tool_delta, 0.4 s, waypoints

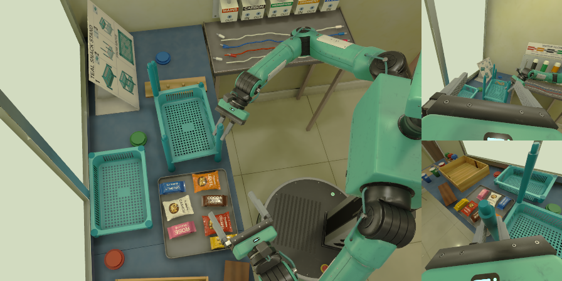R 66 1195 595, -46 60 -65, -82 1 58, 23. L 83 933 257, -49 7 87, 87 8 48, 110. Base. Camera 1433, 3 90 43, 100 -3 0

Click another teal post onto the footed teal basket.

R501498498500498500477 L501501499500500500500 B500500500
